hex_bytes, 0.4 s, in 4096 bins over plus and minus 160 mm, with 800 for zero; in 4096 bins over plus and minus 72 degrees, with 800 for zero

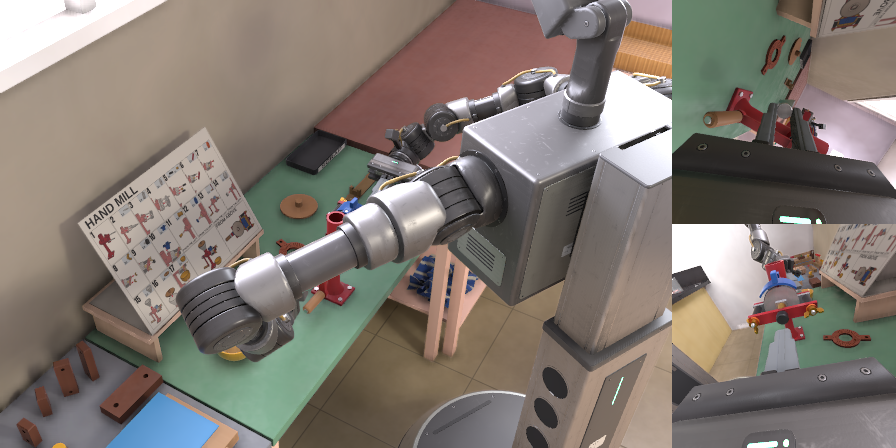R 87 1084 1341, -50 17 -85, -86 0 51, 0. L -82 1113 1142, 19 34 92, -8 -93 36, 20. Base. Camera 1908, 0 65 76, 100 0 0

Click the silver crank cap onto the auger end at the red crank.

8178048988018017FAFEE6B58795C46D27C578AEB0800800800
